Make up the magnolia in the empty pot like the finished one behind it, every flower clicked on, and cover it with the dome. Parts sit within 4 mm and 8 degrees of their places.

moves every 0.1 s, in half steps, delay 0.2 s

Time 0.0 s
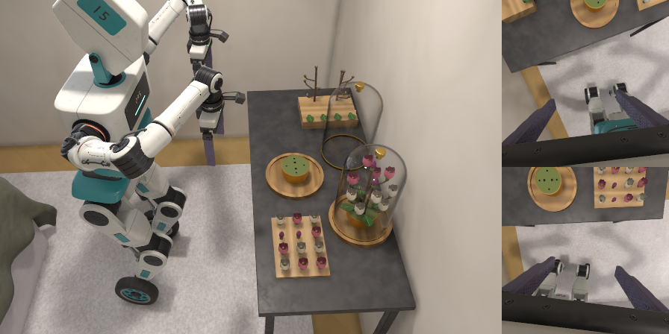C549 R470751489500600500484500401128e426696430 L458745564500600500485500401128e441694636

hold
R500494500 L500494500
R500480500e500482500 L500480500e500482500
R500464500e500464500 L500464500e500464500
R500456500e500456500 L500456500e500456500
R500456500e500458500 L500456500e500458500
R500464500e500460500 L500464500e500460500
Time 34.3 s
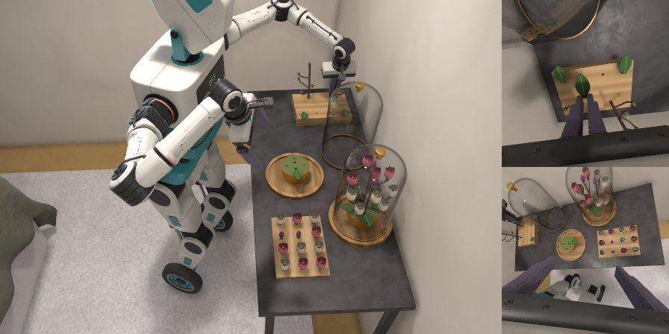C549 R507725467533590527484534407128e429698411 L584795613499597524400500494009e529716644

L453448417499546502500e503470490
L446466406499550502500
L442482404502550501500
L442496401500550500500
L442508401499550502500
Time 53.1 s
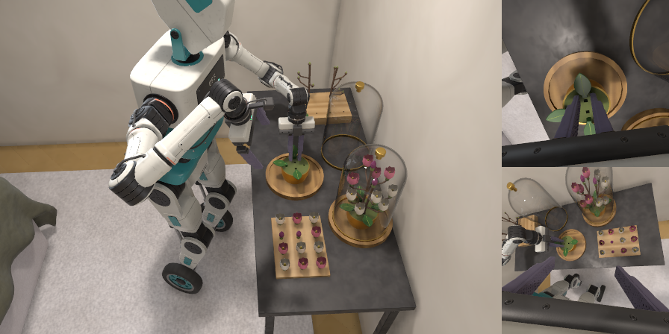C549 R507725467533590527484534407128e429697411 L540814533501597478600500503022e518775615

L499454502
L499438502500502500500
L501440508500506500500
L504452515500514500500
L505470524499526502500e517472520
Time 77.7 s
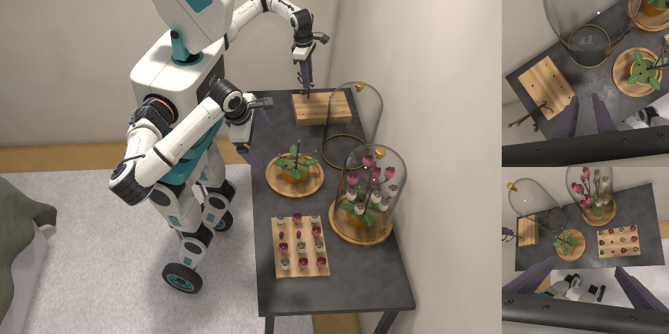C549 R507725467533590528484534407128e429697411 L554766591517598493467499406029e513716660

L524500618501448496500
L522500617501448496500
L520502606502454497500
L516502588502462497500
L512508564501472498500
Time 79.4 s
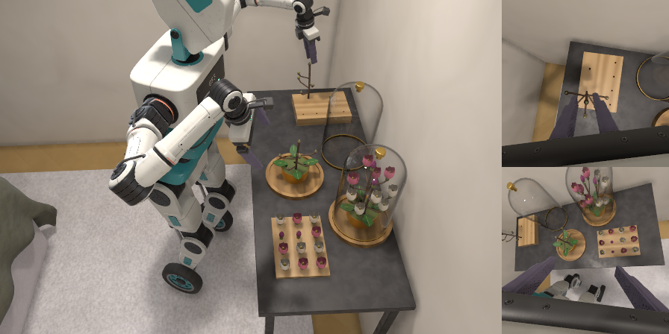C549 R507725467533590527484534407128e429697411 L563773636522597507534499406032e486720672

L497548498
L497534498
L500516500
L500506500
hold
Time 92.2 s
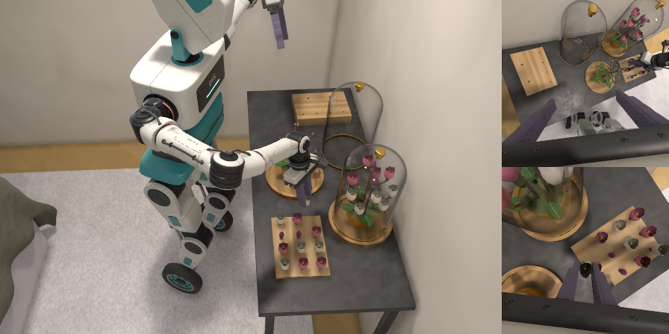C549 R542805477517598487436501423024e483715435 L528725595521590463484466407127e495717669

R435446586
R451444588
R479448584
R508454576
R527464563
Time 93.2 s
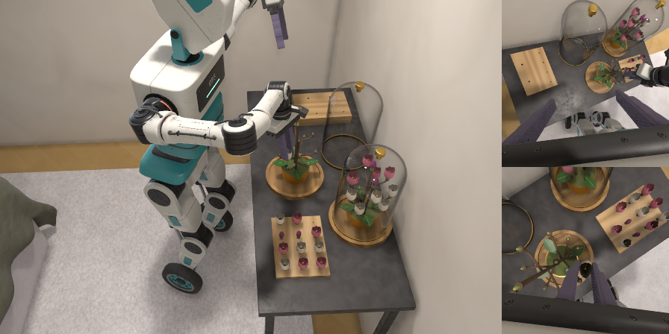C549 R531786511516598486436499423024e491702453 L528725595521590463484466407127e495717669

R500518500
hold
hold
hold
R501504498
R502508497
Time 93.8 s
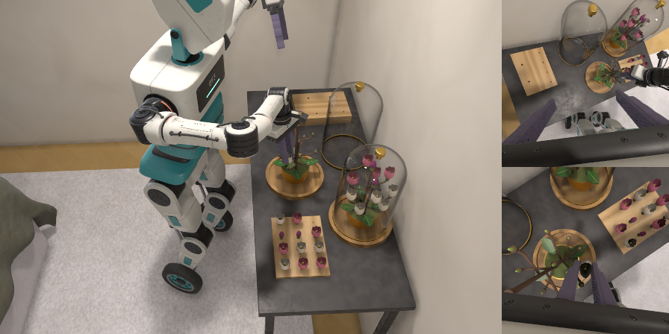C549 R531791512516598486436500423024e493706454 L528725595521590463484466407127e495717669

R501514498
R500516500
R500516500
R500516500
R500516500
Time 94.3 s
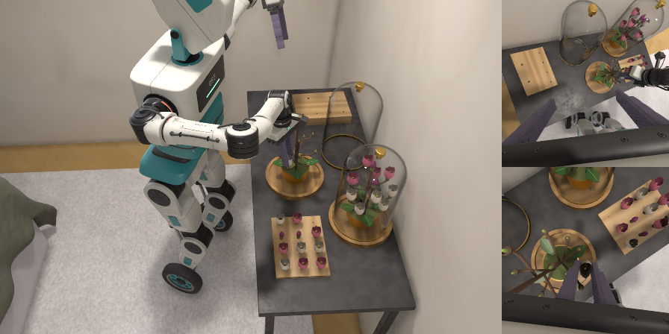C549 R532794511516598486436500423024e493707454 L528725595521590463484466407127e495717669

R500520500
R500516500500500500505
R500516500500500500505e502502504
R500518500500500500505
R502518501499500502505
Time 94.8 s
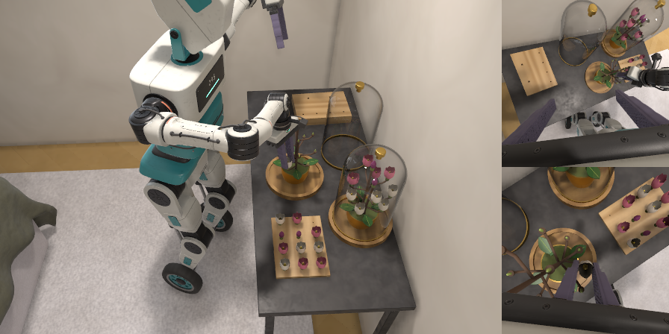C549 R531797511516598486436500423029e493709454 L528725595521590463484466407127e495717669

R503518500500500503505
R503518500502500501505
R503518500500500500505
hold
R503516500502500501505
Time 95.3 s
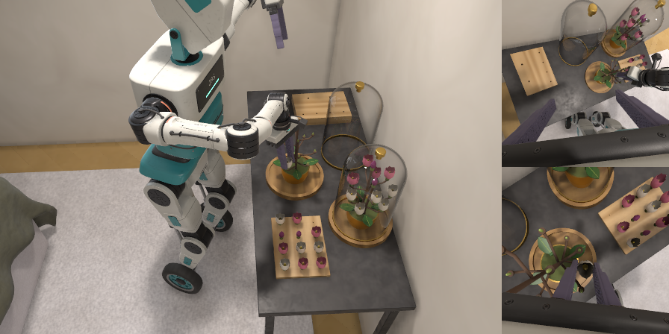C549 R531797511516598486435500424032e493708455 L528725595521590463484466407127e495717669

hold
hold
R502508501502498501510
R500502500502498501507
R500492500
hold
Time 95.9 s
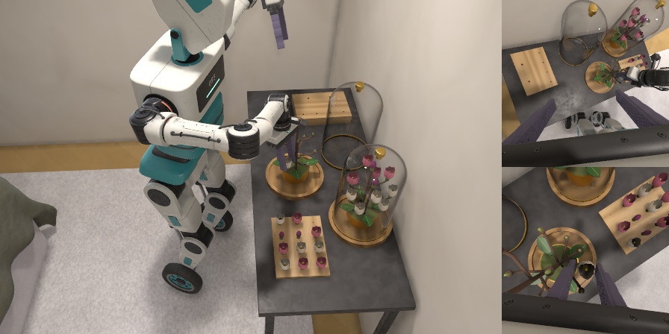C549 R531798511516598486436499423042e494709455 L529725595521591463484466407127e495717669

hold
R500498500
hold
hold
hold
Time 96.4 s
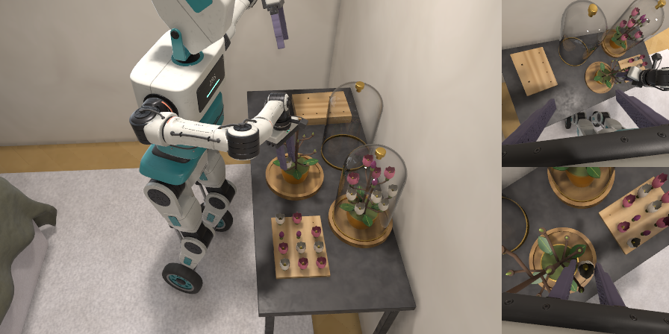C549 R531797511516598487436500423039e493708454 L528725595521590463484466407127e495717669

hold
R500490500
R500476500
R500456500
R500442500
R501432498
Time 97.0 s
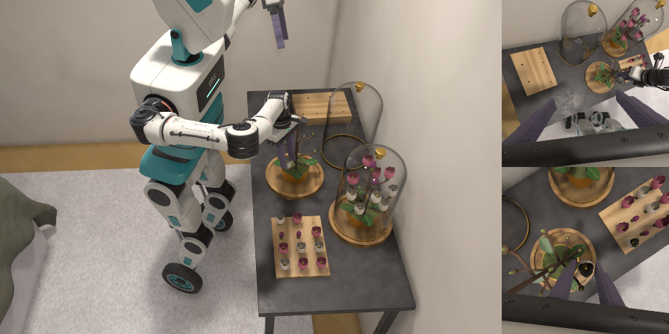C549 R531794511516598487436500423039e493706454 L528725595521590463484466407127e495717669

R502434491
R505452474500490500500
R509474454500476500503
R511500436500464500500
R516520422500458500500
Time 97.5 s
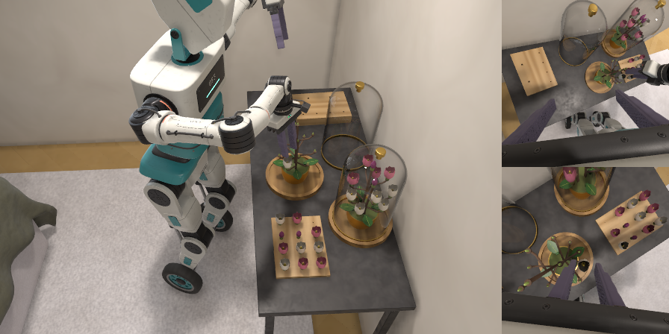C549 R532778509516598487438500421039e489699450 L528725595521590463484466407127e495717669

R518542413499452502500
R518558410498448499500
R515568414498446499500e451542438
R512574421500446500504e458538453
R512582434500448500500
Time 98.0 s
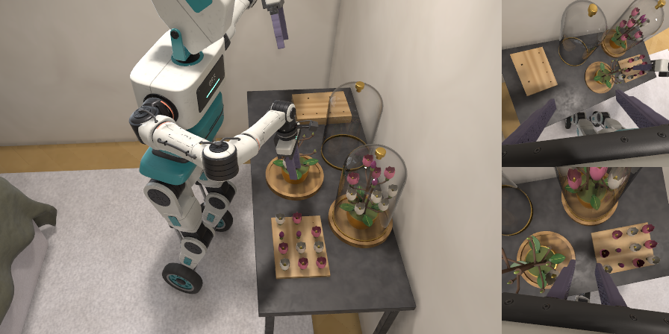C549 R536785487520598495475500403042e478706432 L528725595521590463484466407127e495717669

R510584447498454499500
R504578468498474499500
R502568487498492499500
R500550497
R500530500
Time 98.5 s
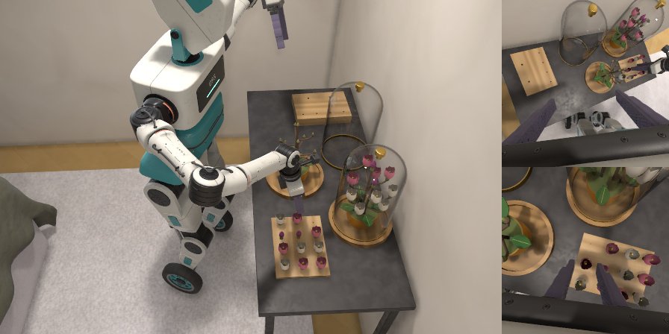C549 R539807471520598504516500401046e470718423 L528725595521590463484466407127e495717669

R502514501
hold
hold
hold
R500508500
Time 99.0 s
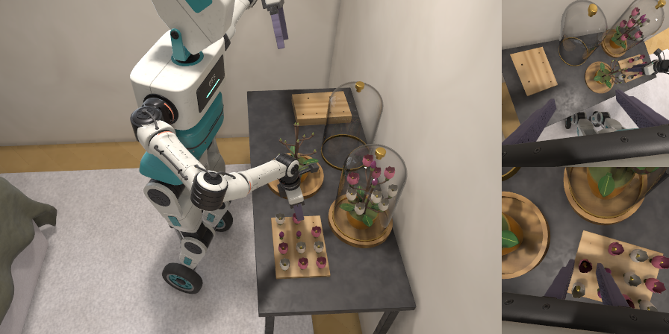C549 R539815471521598503517500401046e471722424 L528725595521590463484466407127e495717669

R498520499500498500495
R498534499
R498542499
R498538499
R498526499
R500514500500500500496
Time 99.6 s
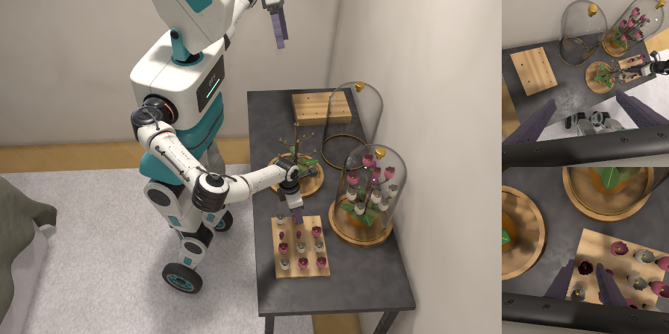C549 R539821471521598503518500402045e472725425 L528725595521590463484466407127e495717669

R500506500
R500502500500500500496
hold
R500500500500500500496
hold
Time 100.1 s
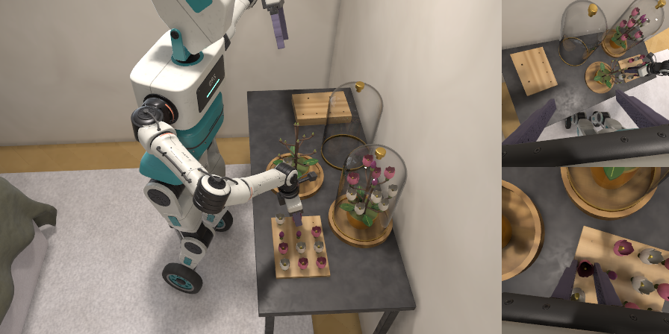C549 R538825471521598503518500402034e472727425 L528725595521590463484466407127e495717669

R500500500500500500496
hold
R500498500500500500496
R500490500
R500476500500500500496
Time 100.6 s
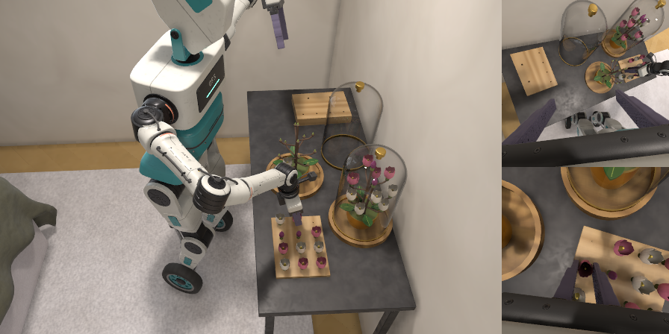C549 R538825471521598503518500402029e472727425 L528725595521590463484466407127e495717669

R500454503
R500434507500500500496
R498418523500500500505
R496410545e512448511
R494406558 Le500500500
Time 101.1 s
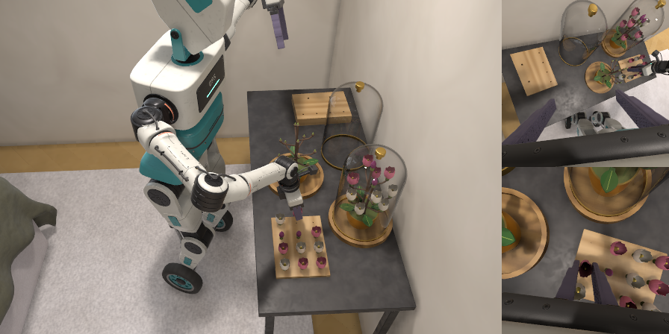C549 R538816471521598503518500402026e471723424 L528725595521590463484466407127e495717669

R493404562500500503505
R494406571
R492414577500500500500
R493420582
R492424587
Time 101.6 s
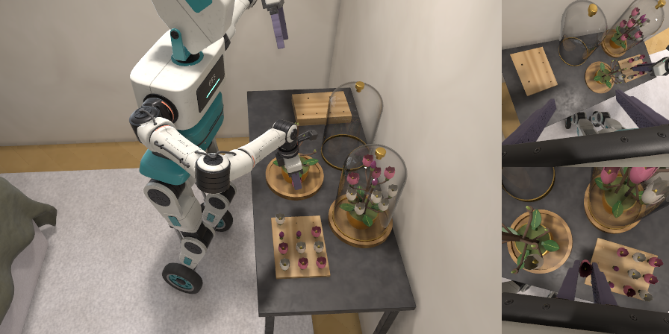C549 R537790487520598503518500402024e475708429 L528725595521590463484466407127e495717669

R491426591
R492430594
R490436596
R491444598
R491466601
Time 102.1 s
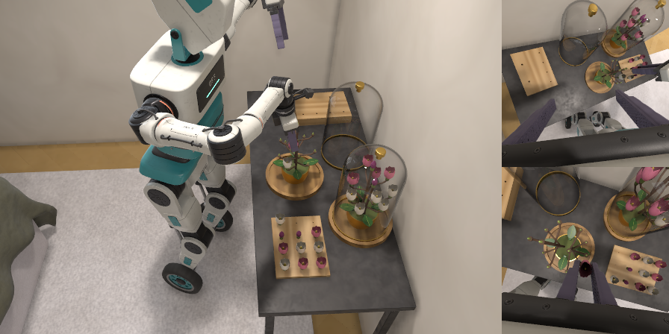C549 R534769511521598503517499402024e484697444 L528725595521591463484466407127e495717669

R490490600
R491518581
R494542558e518510546
R497568530e516524525
R500584513e516536509
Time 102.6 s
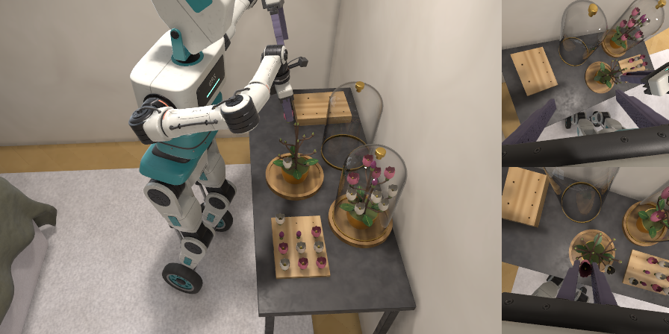C549 R531762537521598503517499402024e492692465 L528725595521591463484466407127e495717669

R499586504e513538502
R500574500
R500552500
R500532500
R500514500
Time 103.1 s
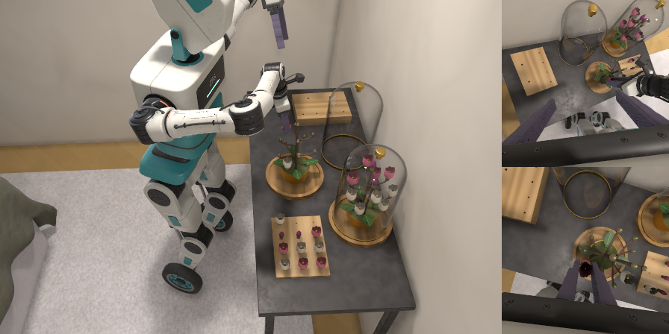C549 R531783542521598503517500402024e496700469 L528725595521590463484466407127e495717669

R500504500
hold
hold
R500506500
R498512499
R498514499
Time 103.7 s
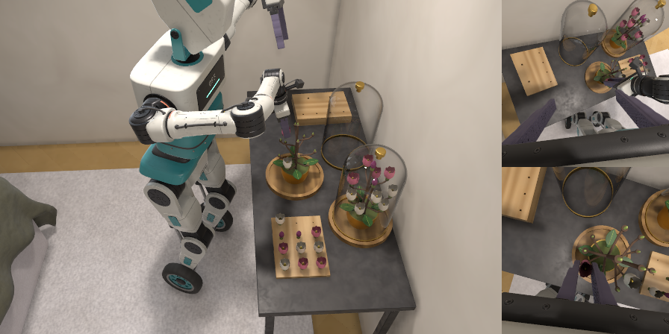C549 R531787542521598503518500402024e497703469 L528725595521590463484466407127e495717669

R500516500
R500516500
R500516500
R500516500
R500520500
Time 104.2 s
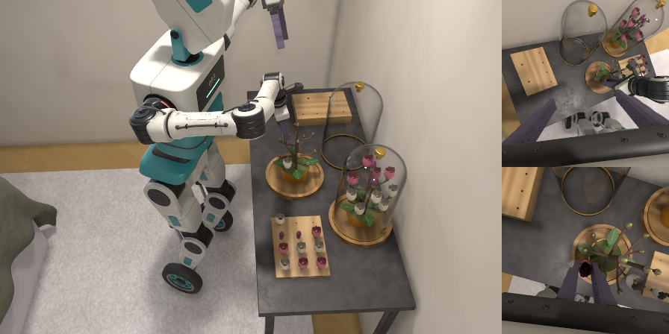C549 R531791541521598503517500402024e498705470 L528725595521590463484466407127e495717669

R502516501500500500505
R501518498500500500505
R501518498502500501505
R501518498502500501505
R503518500500500503505
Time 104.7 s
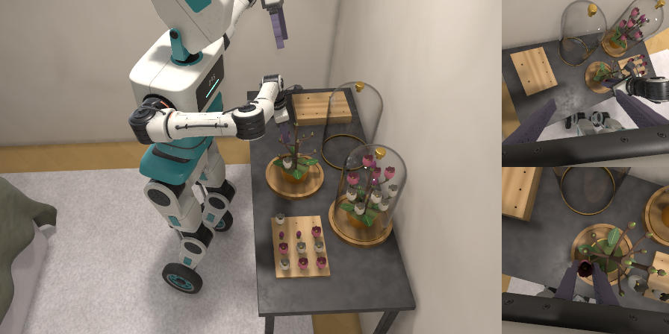C549 R531793542521598503517499402029e498706470 L528725595521590463484466407127e495717669

R503518500500500503505
R503518500500500500505
hold
R503518500500500503505
hold
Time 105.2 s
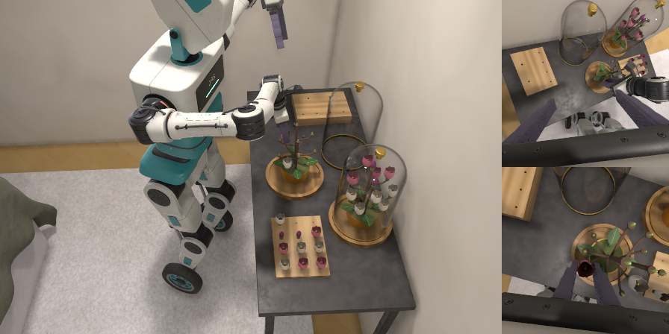C549 R531793542522598503518500402032e498706470 L528725595521590463484466407127e495717669

hold
R501508498500502500510
R500502500500500500507
R500490503
hold
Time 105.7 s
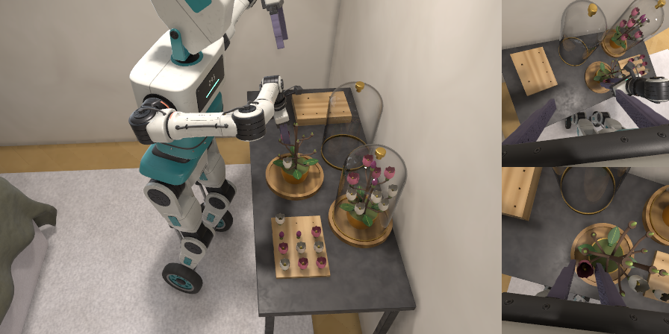C549 R531794541521598503517499401042e498706470 L528725595521590463484466407127e495717669

hold
hold
hold
R498500499
hold
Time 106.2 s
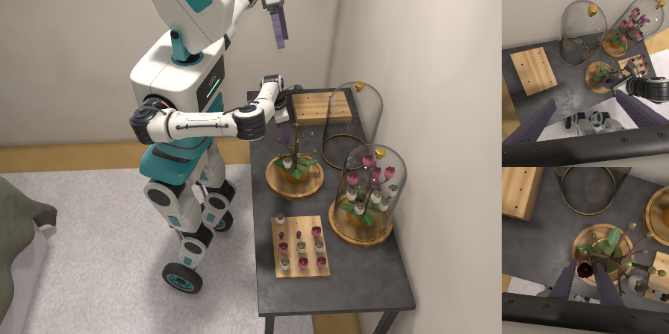C549 R531793542521598503518500402039e498706470 L528725595521590463484466407127e495717669

hold
hold
R500488500
R500474500
R500456500
R500440497
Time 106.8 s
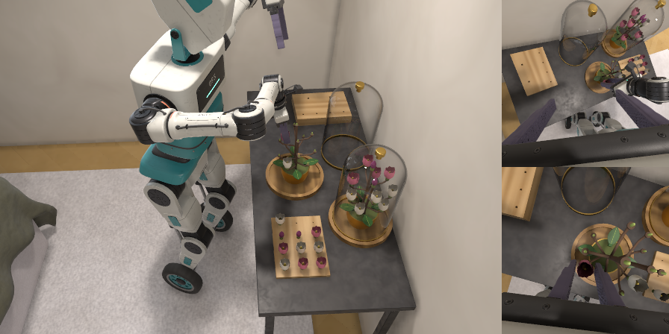C549 R531792542521598503518500402039e498705470 L528725595521590463484466407127e495717669

R499436482499504502500
R496444462499508502500
R495456434500510500500
R492470408500514500503
R490492394502516501500
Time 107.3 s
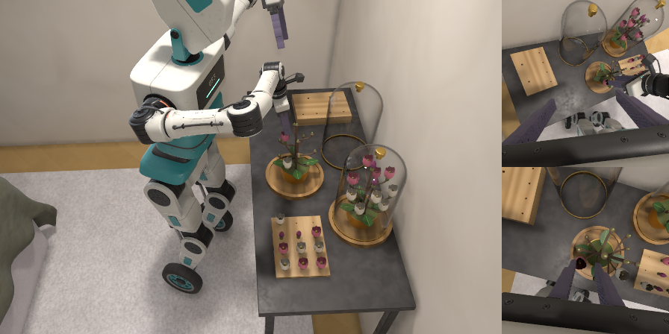C549 R530777537521598503515499401039e495698465 L528725595521590463484466407127e495717669

R490516390500518500500e455500416
R489534392499518502500
R490544394499516502500
R490552394499516502500
R490558397500518500500
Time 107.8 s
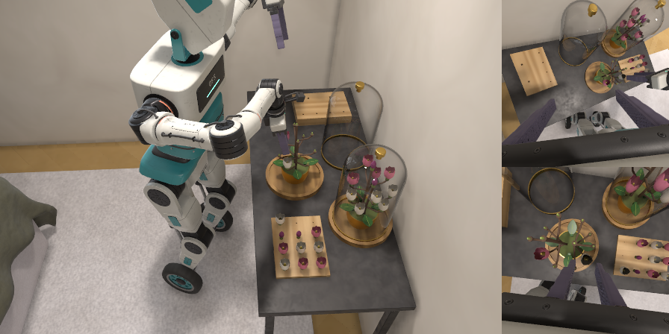C549 R528777510521598500500500400042e483697442 L528725595521590463484466407127e495717669

R488568406500518500500
R490576414497518500504e464534458
R493580422497516500500e471534468
R493580432500516500500e475540474
R494572448500512500500e483536482
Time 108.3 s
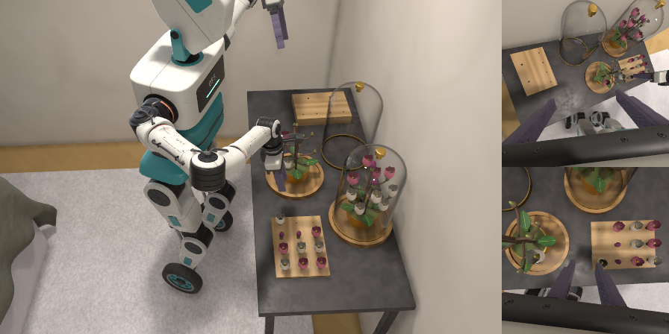C549 R525795483521598497484500401042e471706425 L528725595521590463484466407127e495717669

R497560465498508499500
R498544483
R499530494
R500514500500500500500
R500504503
